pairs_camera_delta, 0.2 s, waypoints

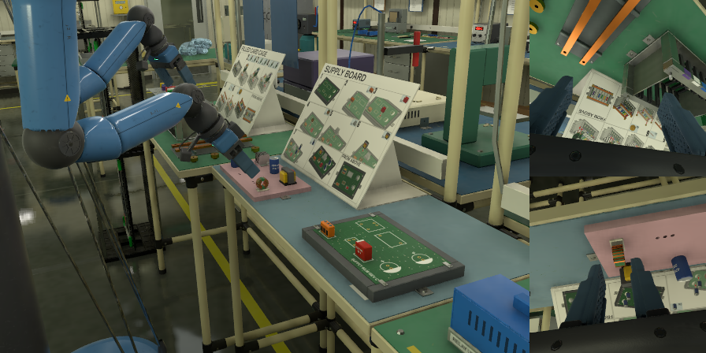R -36 -19 1203, 59 65 48, -39 -30 87, 30. L -259 -285 1547, 37 66 65, -76 -19 62, 94. Camera 468, -4 -94 -34

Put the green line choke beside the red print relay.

R: position x=+2 y=+3 z=+2 rotation rx=+0.0 ry=+0.0 rz=+0.1 | L: position x=+0 y=+0 z=+1
